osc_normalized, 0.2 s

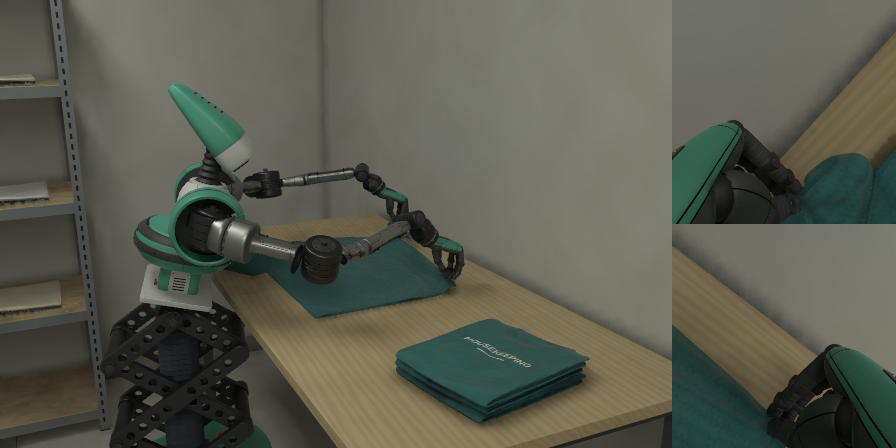R 752 -111 53, 15 4 -99, 97 20 16, 0, tips 14 38 124, 21 50 126, 5 49 125, -12 47 122, -28 49 109. L 735 351 86, 13 0 -99, -99 8 -13, 0, tips 14 -37 125, 22 -50 126, 5 -49 126, -12 -47 122, -28 -49 109. Base. Camera 92 -1896 707, 18 95 -26, 98 -19 -2

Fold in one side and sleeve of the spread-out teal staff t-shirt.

[-0.015, -0.001, 0.006, 0.007, -0.025, 0.000, 1.00, 0.000, 0.000, 0.000, 0.000, 0.000, 0.000, 0.000, 0.000, 0.000, 0.000, 0.000, 0.000, 0.000, 0.000, 0.000, -0.052, -0.014, 0.051, -0.004, -0.022, 0.036, 0.99, 0.000, 0.000, 0.000, 0.000, 0.000, 0.000, 0.000, 0.000, 0.000, 0.000, 0.000, 0.000, 0.000, 0.000, 0.000, 0.000, 0.000, 0.000]
